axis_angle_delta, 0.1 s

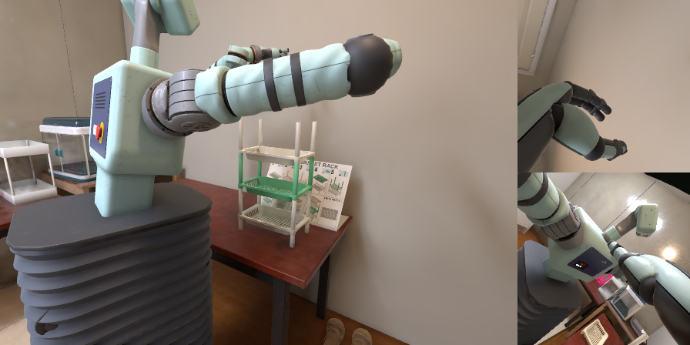R 386 -270 1138, -37 33 -87, -65 58 49, 24, tips 47 87 63, 22 118 84, 4 129 85. L 623 92 1338, 86 42 28, -43 90 -4, 39, tips 13 -14 105, 20 -65 106, 5 -65 106. Base. Camera -145 -707 1109, 62 74 -24, 77 -64 2

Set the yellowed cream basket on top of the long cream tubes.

right position: 0.0 0.0 0.0; gripper: 2.4; thumb: 0.0 0.0 -0.1; index: 0.0 0.3 -0.4
left position: 0.2 3.3 -3.5; rotation: -0.83 0.51 0.23 9.0; gripper: 3.9; thumb: 0.0 0.1 0.0
base: 0.0 0.0 0.0
